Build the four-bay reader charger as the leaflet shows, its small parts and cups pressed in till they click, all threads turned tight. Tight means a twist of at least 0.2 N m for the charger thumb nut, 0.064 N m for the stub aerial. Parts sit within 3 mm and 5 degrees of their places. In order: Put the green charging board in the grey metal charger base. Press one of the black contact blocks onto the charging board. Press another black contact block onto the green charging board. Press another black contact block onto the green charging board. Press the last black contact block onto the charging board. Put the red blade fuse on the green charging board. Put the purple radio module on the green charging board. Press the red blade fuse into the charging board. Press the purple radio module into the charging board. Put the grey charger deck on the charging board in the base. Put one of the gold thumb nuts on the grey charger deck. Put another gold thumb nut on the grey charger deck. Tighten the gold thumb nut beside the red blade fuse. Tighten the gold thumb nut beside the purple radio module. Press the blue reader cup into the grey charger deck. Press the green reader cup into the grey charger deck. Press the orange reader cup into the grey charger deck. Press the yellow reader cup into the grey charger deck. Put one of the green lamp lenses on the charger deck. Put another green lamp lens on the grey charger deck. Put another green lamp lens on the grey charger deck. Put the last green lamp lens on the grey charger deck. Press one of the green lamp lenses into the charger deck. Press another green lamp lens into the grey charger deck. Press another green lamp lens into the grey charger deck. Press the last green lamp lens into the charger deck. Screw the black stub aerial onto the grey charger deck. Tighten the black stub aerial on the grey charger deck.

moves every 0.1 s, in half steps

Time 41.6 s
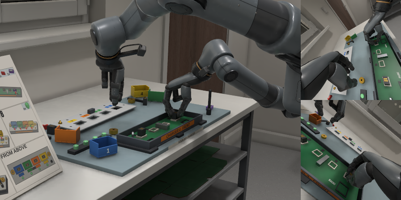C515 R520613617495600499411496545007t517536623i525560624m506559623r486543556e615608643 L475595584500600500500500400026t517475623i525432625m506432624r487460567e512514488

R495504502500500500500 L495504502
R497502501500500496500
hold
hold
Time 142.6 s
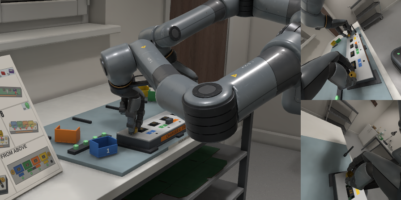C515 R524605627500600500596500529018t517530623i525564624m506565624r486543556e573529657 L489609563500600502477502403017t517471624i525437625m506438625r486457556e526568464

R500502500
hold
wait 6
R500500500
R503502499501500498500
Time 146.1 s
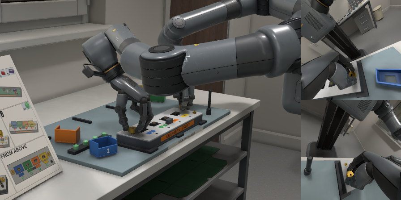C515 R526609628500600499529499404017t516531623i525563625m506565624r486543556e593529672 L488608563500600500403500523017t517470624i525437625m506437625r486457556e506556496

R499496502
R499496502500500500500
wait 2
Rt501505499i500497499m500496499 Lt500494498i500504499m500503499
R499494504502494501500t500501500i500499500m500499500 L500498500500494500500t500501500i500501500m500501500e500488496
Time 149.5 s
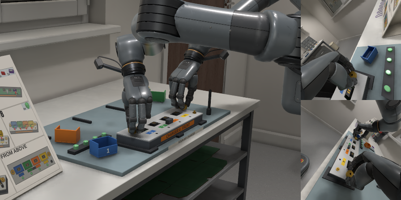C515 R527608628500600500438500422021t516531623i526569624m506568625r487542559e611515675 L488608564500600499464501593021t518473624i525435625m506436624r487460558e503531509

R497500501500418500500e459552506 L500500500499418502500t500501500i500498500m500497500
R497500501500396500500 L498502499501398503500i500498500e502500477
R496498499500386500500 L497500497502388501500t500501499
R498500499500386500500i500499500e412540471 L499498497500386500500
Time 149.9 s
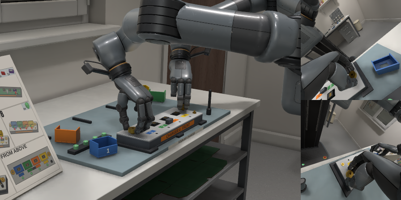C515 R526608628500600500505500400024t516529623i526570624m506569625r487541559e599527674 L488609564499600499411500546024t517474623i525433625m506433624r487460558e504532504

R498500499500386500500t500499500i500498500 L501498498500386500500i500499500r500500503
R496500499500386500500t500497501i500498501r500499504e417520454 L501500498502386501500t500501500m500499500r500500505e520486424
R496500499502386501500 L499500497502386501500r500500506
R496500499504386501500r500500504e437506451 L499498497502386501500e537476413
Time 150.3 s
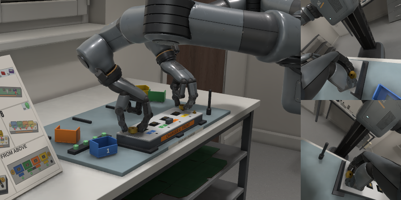C515 R525608628500600498579499439025t516527624i525568625m506569625r487540562e582532665 L488609564499600499407499463026t517475623i525432625m506432624r487460563e507529489

R498502499504386501500t501499500r500500503 L501498498502386501500r500500503
R498500499502390501500e465494463 L503498499502390501500
R498500499502408501500 L504500500502408501500
R498500499503430503500t500503500i500496500m500497500r500500502 L502498501502430501500t499499501i500503500m500502501r500500501e535478458
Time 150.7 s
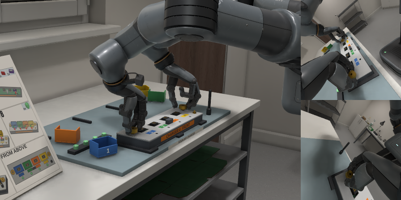C515 R525608627501600499599499513026t517526624i525568625m506569625r487540565e573532658 L488609563500600498461498408027t517475623i525432625m506432624r487460566e517524473

R500502500501462503500t500505500i500499500m500495500r500500502 L502500501502462501500t499497501i500505500m500504501
R499502502502492501500m500495500 L502500501502492501500t500496500i500501500m500505500
R499502504502526501500t500504500m500495500 L500502500502526501500t500495500m500506500
R499502504502554501500t500502499i500497499m500499499e506500507 L498502499500554500500t500495500m500500499
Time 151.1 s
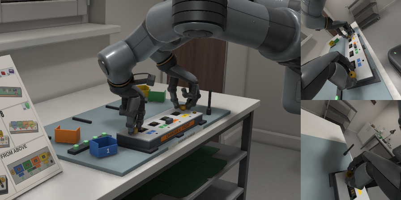C515 R525608627500600500598500522020t516530624i525567625m506565625r487540566e573532657 L488608563500600500469499405020t517471624i525433625m506435625r487460567e518523471

R500502504500582500500t501506498i500494499m500496498r500500499 L497502501500582500500t500498500m500500499
R500500504500604500500t502511496i499493498m500494497r500500497e527504530 L499502502500602500500t500497498i500504499m500504498r500500499e454522570
R502500505498614499500t502512496i499493498m500493497 L501502503498612499500t501492497i499507498m500508498r500500497
R502500505498616499500t502512497r500500497e555494546 L501500503498614499500t501488496i499508498m500509497
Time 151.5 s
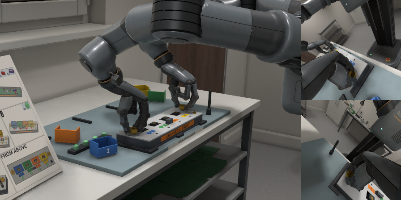C515 R525608628500600500588500453018t516531623i525566625m506565624r487540564e579533663 L488609563500600500414499448018t517470623i525435624m506437624r487460566e509528485

R503498503501616498500t502511497r500500497 L500500500500614500500i500506499m500507498r500500497
R503498503501616498500r500500497e578478549 L500500500500614500500r500500497e479514580
R505498504500616500500r500500497 L502500501497614501500r500500497
R506498502500616500500e591464536 L502500501497612501500m500506498r500500497e493502559
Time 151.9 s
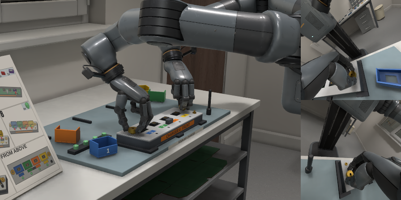C515 R526609628500600501522501402018t516531623i525566624m506565624r487540560e595529673 L488609564500600500405500532017t517470623i525436625m506438624r487460562e504532502

R506500502500616500500r500501497 L503500499499612502500
R504500501499612502500e579446512 L503500499499610502500m500505498r500499497e500494530
R504500501499594502500 L503500499499592502500
R504500500497572501500r500501499 L503502499499570502500
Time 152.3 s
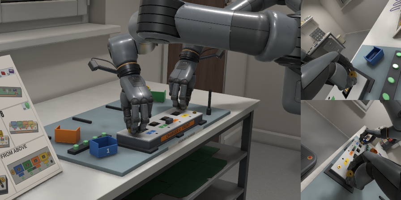C515 R526609628500600501446501416018t516532623i525567625m506565624r487541558e610518676 L488609564500600499456501590017t518470623i525436625m506438624r487459558e503532509

R504498500497540501500 L501502498500536500500t500488497r500499498
L501500498500512500500
hold
hold
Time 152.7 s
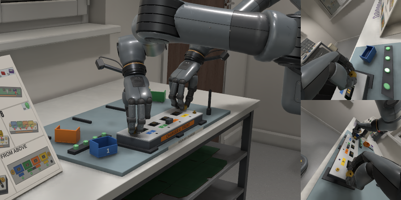C515 R527609628500600500432500427018t516532623i525567625m506566624r487542557e612514675 L488609564500600499472501596017t517470623i525436625m506438624r487458556e503532509

Lt499491498i500503499m500503499r500499500
Lt499490497
Lt500488497i500504499m500504499
Lt500487496
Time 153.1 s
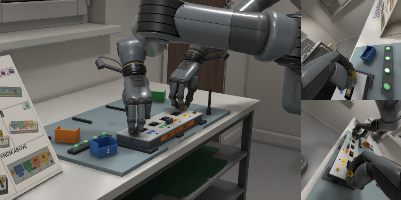C515 R527609628500600500432500427018t516532623i525567625m506566624r487542557e612514675 L488609564500600499471501596017t517470623i525436624m506438625r486457556e503532509

Rt502507498i499494499m500494498 Lt500490498i500503499m500504499
R502498501t501502500i500498500m500498500 Lt500497499i500501499m500501499
R502498501500496500500t500499500i500501500m500501500 L500498500500496500500t500501500i500499500m500499500
R500498500501474498500t500499500i500501500m500501500 L500498500500474500500t500501500i500499500
R499498502501448498500t500498500i500502500m500502500e481540510 L500498500500448500500t500502500i500498500m500498500e500498500
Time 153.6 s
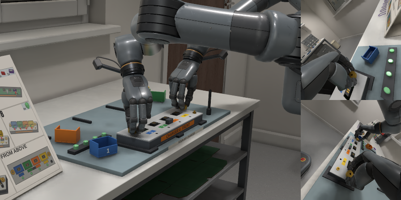C515 R527608628500600501443501418021t516531623i526569625m506568625r487542557e611516675 L488609564500600499458501591021t516473624i525434624m506437625r486457556e503532509

R499500502498418499500 L498500499500418500500t500502500i500497500m500497500
R497500501497396501500e436554495 L498500499501396503500t500502500
R498500499497388501500m500500499 L498500499500388500500i500499500m500497500r500501502
R496498499500388500500i500499500m500499499e413534469 L499498497501388498500r500501504e508496452
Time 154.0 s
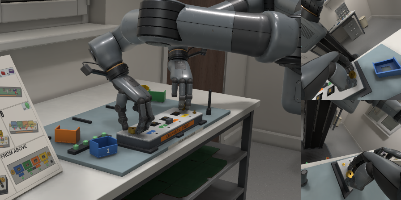C515 R526608628500600499515499401024t516529623i526570625m506569624r487542557e599528675 L488609564500600499407500536026t516475623i525432624m506433625r487458558e503533504

R496500500502386501500t500498500r500499504 L501498498502388501500m500498500r500501505
R496500500502386501500t500497500r500499505e416520451 L501498498502386501500r500501505e521482422
R498500499502388501500r500499505 L501498498500386500500i500499500r500501505
R497500501504386501500t500498500r500499504e437506451 L501498498500386500500r500501504
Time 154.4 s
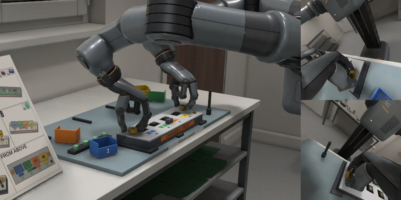C515 R525608628500600498585499447026t516526623i526569625m506569624r487541562e582533665 L488609563499600498412499453027t516475623i525432624m506432625r487459564e507529489

R496500500504386501500r500499504 L503500499502388501500r500501503
R496500499503390503500e463494463 L503500499502390501500e549470420
R498500499503408503500r500500502 L504498500502408501500r500500501
R500500500504430501500t501502501i500496500m500498501 L504498501504432501500t500497500i500502500m500503500
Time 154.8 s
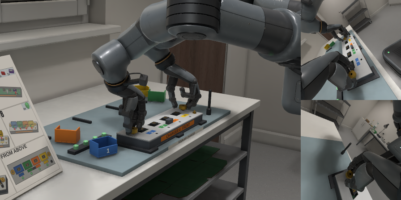C515 R525608627500600499598500519027t516526623i526569625m506568624r487540566e574533658 L488608563500600499467499405027t516475623i526431624m506432625r487460566e517524473

R500502500502462501500t501504500i499493499m500496500r500500501 L504500501504464501500t500495500i500504500m500505500
R497502501502494501500m500495500 L502502501502492501500m500505500
R497502503502526501500t500504500i500499500m500497500e502496501 L500502500500524500500t500496500i500504500m500505500
R499502504500554500500m500500499 L498502499498554499500t501501500i500504500m500500499
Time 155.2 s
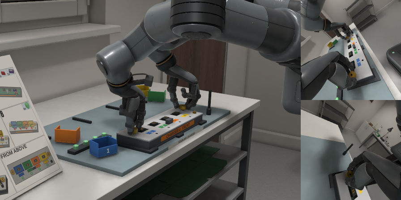C515 R525608627500600500599500516020t517530624i525566625m506566625r487540567e573532657 L488609563499600499464499407019t516471624i525434625m506436625r487460567e518524471

R499502504500582500500t500499500i500498499m500498499 L497502501498582499500t501497499i500501500m500502499
R501502503500604500500t501503499i500495499m500495499r500500499e529502530 L497502501500604500500t501492498i500503499m500504498r500500498e454524572
R501500503500614500500t501509497i499493498m500493498r500500497 L499502502500612500500t501487497i500505498m500506498r500500497
R501498503500616500500t501512496i499492498m500492497e556490545 L499500502500614500500i500506498m500506498r500500497e459524587
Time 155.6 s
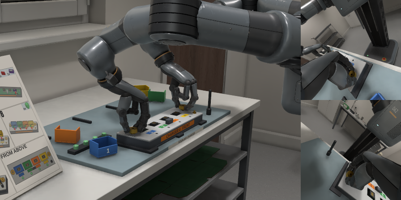C515 R526609628500600500582500443018t517531623i525564625m506566625r487540565e579533663 L488609564499600500409499458017t517470623i525435624m506437624r487460564e509529485

R501498503500616500500t501510497r500500497 L499500502498614499500m500506498r500500497
R501498503500616500500r500500497e578478549 L500500500498614499500r500500497e477512583
R502496501500614500500r500500497 L502500501499612502500r500500497
R502496501500614500500r500500497e589466536 L502502501499614502500r500500497e493500559
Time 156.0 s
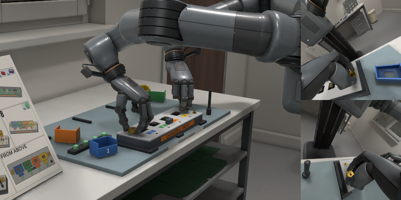C515 R526609628501600501511501401017t517531623i525564625m506565625r487540561e595529673 L488609564500600500409500541017t518470624i525435624m506438624r487460560e504532502

R502498501500610500500r500500497 L502502501499610502500
R502498501499608502500e575446511 L500500500499604502500t500488496r500499497
R502498501499592502500r500501498 L500500500499588502500
R502498501499574502500t501508498i500494499m500494498 L500502500499572502500t500489497m500505498
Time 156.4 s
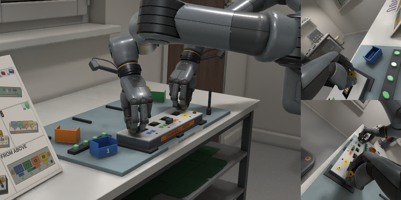C515 R527609627501600500442501418017t517531623i525564625m506566625r487541558e609519676 L488609564500600500458500591017t517470623i525435624m506438624r487459557e503532509

R502496501499544502500t500503499i500498499m500497499r500501500 L500500500499544502500t500496499i500502499m500502499r500500501
Rt500499500i500500499m500501500r500499501 L501498498t500500501i500499500m500499500r500501502
R499498504500484500500t500499500i500501500 L500498500499482502500t500501500m500499500e500492504
R499498504500454500500t500498500i500502500m500501499 L500500500499452502500t500501500i500498500m500498500
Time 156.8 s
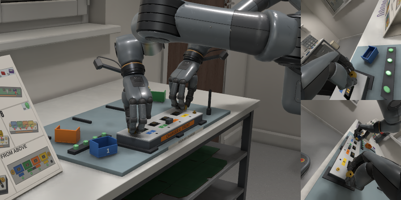C515 R527608628500600500440500420021t517530623i525567625m506568625r487540559e611516675 L488608564499600499460500592020t517472624i525434624m506436624r487459559e503531509

R499498504500426500500t500498500m500501500e467554509 L498500499500426500500t500502499i500497500m500498500
R497498503500404500500t500498500m500501500 L498500499500404500500i500497500m500497500
R496500500498392499500m500501500e425544484 L498500499500392500500t501502500i500499500m500498500
R496500499498388499500 L499500497500388500500t500502500i500501500m500498500r500500502e508496452
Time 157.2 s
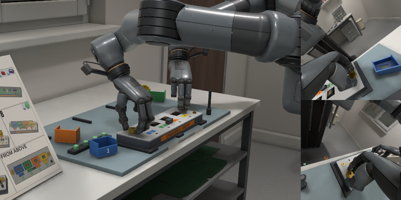C515 R526608628500600500509500400024t517528623i525568625m506569625r487540559e600527675 L488609564499600499409500542025t518474623i525432624m506433624r487460559e503533505

R498498499500386500500 L499498497502388501500i500501500m500498500r500500504
R497500501501386503500m500499500e416526456 L501498498502386501500r500500505e518486423
R496500500501386503500 L503498499503386499500i500499500r500500505
R496500499502386501500e432508449 L501498498502386501500
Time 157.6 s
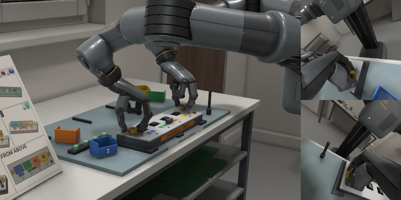C515 R525608628500600498581499442024t517528623i525568625m506569625r487540559e583533666 L488609564499600499409499459027t517475623i525432624m506432624r487460565e507530490

R496502499504386501500 L501498498502386501500r500500502
R496500499504388501500e457498460 L503498499502388501500e549466420
R499500497504402501500i500499500 L503500499502402501500
R500500500502422501500t500498501r500500505 L504498501502424501500
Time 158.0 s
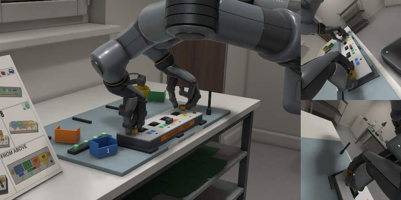C515 R525608627500600499599500516024t517528623i525568625m506568625r487540559e574533658 L488609563500600499464499407027t517475623i526431624m506432624r487460566e516524474

R498500499502454501500t500502501i500501500r500500508e493494491 L504500501502454501500t500496500i500503500m500504500
R498502499i500501500
R499502502502516501500t500505500 L500502500500516500500t500496500i500503500m500504500
R501502503500544500500t500505500i500499500 L498502499500544500500t500497500i500503500m500504500
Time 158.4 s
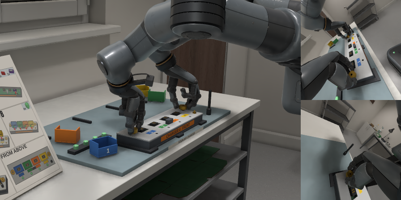C515 R525608627500600500598500519022t517530624i526569625m506568625r487540566e573533657 L488609563499600499467499406021t517471623i525434624m506435624r487460566e518523471

R500502504500574500500t500505500e514500514 L499502502500574500500t499497500i500499500m500499500
R502500505500598500500t500503499i500498500m500498500 L499500502500598500500t499500500i500499500m500501500e454526566
R503498503500610500500t501507497i500496499m500495498r500500498 L499500502501610498500t500496499i500503499m500502499r500500499
R503498503498614499500t502511496i500494498m500493497r500500497 L501500503500614500500t501491497i500505499m500506498r500500497e457526586
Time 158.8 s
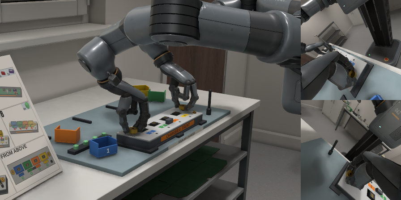C515 R525609628500600500585500448018t516533623i525567625m506567624r487540565e578533663 L488609564500600500412500452019t517471623i525434624m506436624r487460566e510529484

R506500502498614499500i499494498r500500497e565488548 L502500501498614499500t501488497i500506499m500507498
R506498500500614500500i500494499r500500497 L502500501497614501500r500500497e474512586
R504496500500612500500r500500497 L502500501499614502500t501488497r500500497
R505498498500612500500m500495499r500500497 L502500501499612502500r500500497e489504564
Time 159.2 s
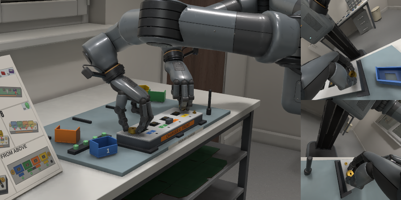C515 R526609628501600501516501401017t517533623i525567625m506567624r487540561e594530673 L488609564500600500406500535018t517470623i525435624m506437624r487460562e504532501

R505498498500610500500r500500497 L500502500497610501500r500500497
R505498498499606502500e577454516 L500500500499606502500e497496535
R503500499499594502500r500501498 L501500498499594502500r500499497
R501498498500578500500 L501502498499578502500
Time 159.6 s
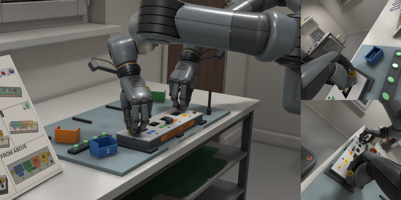C515 R527609628501600500444501417017t517533623i525567625m506567624r487541558e610520676 L488609564500600500456500590018t518470623i525435624m506437625r487459558e503532509

R501498496500552500500t501505499i500497499m500497499e517454489 L500500500499552502500t500494499i500502500m500503499r500500499
R501496498499522502500t499500500i500499500m500499500r500499501 L500500500499524502500t500499500i500499500m500499500r500501502
R500496500499490502500t500499500i500501500m500501500 L501500498500492500500t500501500i500499500
R499498502500462500500t500499500i500502500m500502500 L498500499500460500500t500501500i500498500m500498500
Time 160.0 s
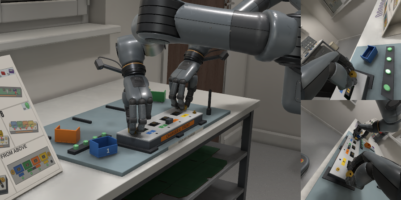C515 R527608628500600500438500422020t516531623i525568625m506568625r487540559e612516675 L488609564500600499464501593021t517472624i525434625m506436625r487460559e503532509

R499500502500434500500t500499500i500503500m500503500e472546507 L498500499500432500500t500502500i500498500m500498500e500500496
R497500501500408500500 L498500499500410500500i500497500m500498500
R496498499500394500500t500499500e430546488 L498498499500396500500i500499500
R496498499500388500500i500499500m500499500 L499500497502390501500t500501500m500497500r500500503e504500455
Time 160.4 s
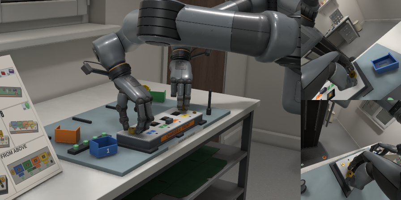C515 R526608628500600500503500400024t516530623i526570625m506570625r487540559e602526676 L488609564500600499412500548025t517473624i525431625m506433625r487460560e503533506

R496500499500388500500t500496500i500498500m500498500r500500503 L499500497502388501500t500501500m500498500r500500505
R496502499500386500500r500500505e414530457 L499498497500386500500r500500505e515488431
R496502500500386500500t500496500r500500505 L501498498500386500500r500500504
R496500500502386501500r500500504e428512447 L503498499502386501500e531480413
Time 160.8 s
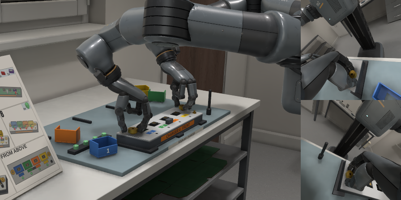C515 R525608628500600498577499437026t516526623i526569625m506569625r487540564e584533667 L488609564499600498406499465026t517474624i525432625m506432625r487460566e506531492

R498500499504388501500 L503500497502386501500t499501500
R499500497504386501500e452498456 L503498497502386501500e546472417
R497500497504396501500 L503498499502398501500
R498500499504416501500 L502498501502418501500
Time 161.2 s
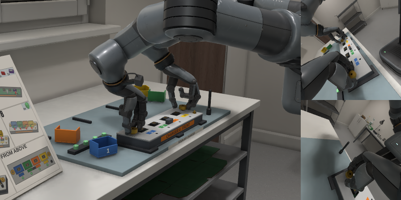C515 R525608627500600499599500511027t516526623i526569625m506569625r487540566e574534659 L488609563500600498460498408027t517475624i525432625m506432625r487460566e515525475

R497500501504444501500e490492488 L504500501502444501500
R497500501502474501500 L504500501502474501500
R500500500
hold
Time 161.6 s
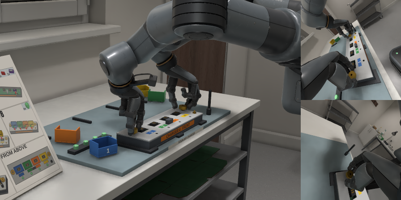C515 R525608627500600499596500529027t516526623i525569625m506569625r487540566e573533657 L488609563500600499478499403027t517475624i525432625m506432625r487460566e519524470

hold
Rt501505500i499494500m500498500r500500501 Lt500495500i500505500m500506500
R500502500500504500500m500499500 L500500500500506500500
R499502502500526500500t500504500i500497500 L500502500500526500500t500495500i500505500m500506500e487502517
R499502502500554500500t500503500i500500499 L498502499500552500500t500499500i500501500m500501500
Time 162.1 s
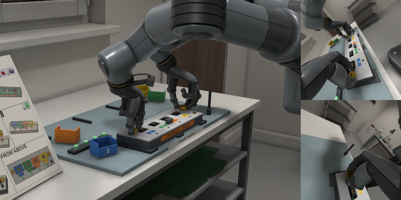C515 R525608627500600500598500521021t517530623i525565625m506568625r487540567e573533658 L488609563500600499469499405019t517471624i525435625m506436625r487460566e518524472

R499502502500582500500t500503500e515504516 L497502501500582500500t501495498i500502499m500503498
R501500503500602500500t500499500i500498499 L497502501500604500500t501490497i500505498m500505497r500500497
R502498501500612500500t500503499i500495499m500496499r500500499e543498540 L499500502500612500500t501487496i499507498m500507497e454526583
R504500501498614499500t501508498i499492499m500494498r500500497 L499500502498614499500t500488497r500500497
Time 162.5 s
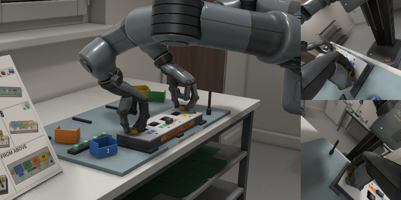C515 R525609628500600501587500451020t517531623i525566625m506568625r487540567e579534663 L488609564499600500414500448017t518470623i525436624m506437624r487460564e509529485

R504498501498612499500t501512496i499491498m500493497e565488548 L499500502498614499500m500506498r500500497e469518587
R502498501498612499500t501511497m500494498r500500497 L499500502500614500500r500500497
R503498499500614500500r500500497e584472542 L499500502499614502500r500500497e483510573
R503498499500612500500r500500497 L501502503499612502500
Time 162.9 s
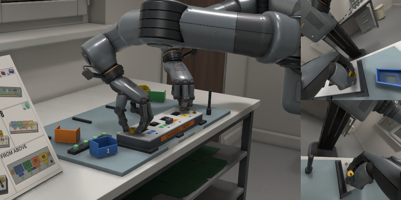C515 R526609628501600500520500402017t517532623i525565625m506566624r487540563e595530673 L488609564500600500405500531017t517470623i525436624m506437624r487460560e504533502

R503498499500608500500m500495498r500500497e583458525 L501502503499610502500r500499497e496496550
R503500499502602501500r500500497 L502500501499604502500
R500500500501588503500 L502500501499590502500
R500498500499572502500t501509497i499493498m500496498r500501498e533446491 L502502501499572502500t500490497i500505498m500504498r500499499
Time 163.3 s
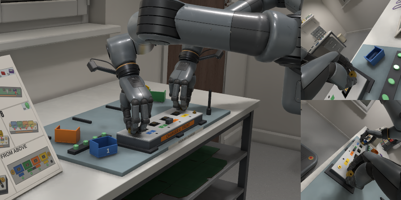C515 R527609628501600500447501415017t517532623i525565625m506566624r487540559e610520676 L488609564501600500453500588017t517470623i525436624m506437624r487459558e503532509

R500498500499544502500t500504499i500497499m500498499r500501500 L501500503499544502500t500495499i500502500m500502500
R500496500499514502500t500499500i500501500m500501500r500500501 L500498500499516502500t500501500i500499500m500499500r500500501
R499496502502480501500t500499500 L500500500499482502500i500499500m500499500r500501501e500492504
R499498504502452501500t500499500i500502500m500502500 L500500500499452502500t500501500i500498500m500498500
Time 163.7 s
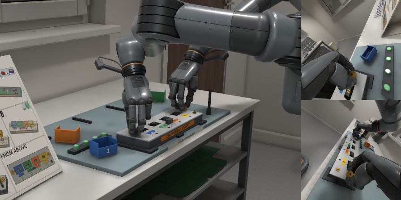C515 R527609628500600500436500423020t517531623i525567625m506568624r487540559e612517676 L488609564500600499465501594020t517472624i525435625m506436625r487459558e503532509

R499500502500424500500t500498500i500502500m500502500 L498500499499424502500t500502500i500498500m500498500
R497500501498404499500t500498500m500502500e441552497 L498500499500404500500t500503500i500498500m500497500
R496500499498392499500m500502500 L498500499502394501500
R496500499500386500500m500501500e412540473 L499500497502390501500m500498500r500501503e507494453
